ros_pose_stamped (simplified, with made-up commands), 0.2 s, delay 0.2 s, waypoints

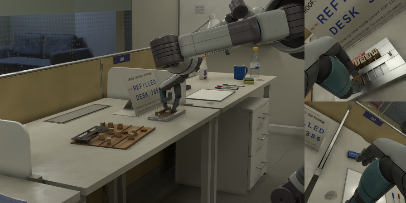R 647 -248 288, 0 0 -100, 100 0 0, 119, tips 21 -14 152, 30 130 154, 6 130 155. L 681 124 45, -12 13 -98, -96 -26 9, 3, tips 22 -42 153, 24 -75 155, 9 -56 79. Base. Camera -602 2032 555, 58 -79 -20, -81 -59 0
right_pose: {position: {x: 0.6474, y: -0.2485, z: 0.2877}, orientation: {x: -0.707, y: -0.707, z: 0.000, w: 0.000}}
right_gripper: {position: 0.1190}
right_thumb: {thumb_x: 0.0213, thumb_y: -0.0136, thumb_z: 0.1519}
right_index: {index_x: 0.0300, index_y: 0.1296, index_z: 0.1536}
right_middle: {middle_x: 0.0057, middle_y: 0.1303, middle_z: 0.1545}
left_pose: {position: {x: 0.6808, y: 0.1240, z: 0.0451}, orientation: {x: -0.788, y: 0.609, z: 0.091, w: 0.015}}
left_gripper: {position: 0.0029}
left_thumb: {thumb_x: 0.0221, thumb_y: -0.0421, thumb_z: 0.1532}
left_index: {index_x: 0.0237, index_y: -0.0748, index_z: 0.1551}
left_middle: {middle_x: 0.0091, middle_y: -0.0560, middle_z: 0.0788}
base: {forward: 0.0000, left: 0.0000, turn_left: 0.000}

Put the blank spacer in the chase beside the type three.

right_index: {index_x: 0.0300, index_y: 0.1295, index_z: 0.1536}
left_pose: {position: {x: 0.6796, y: 0.1256, z: 0.0391}, orientation: {x: -0.792, y: 0.611, z: 0.010, w: -0.004}}
left_gripper: {position: 0.0000}
left_thumb: {thumb_x: 0.0243, thumb_y: -0.0563, thumb_z: 0.1491}
left_index: {index_x: 0.0259, index_y: -0.0615, index_z: 0.1507}
left_middle: {middle_x: 0.0091, middle_y: -0.0560, middle_z: 0.0786}
base: {forward: 0.0000, left: 0.0001, turn_left: 0.000}
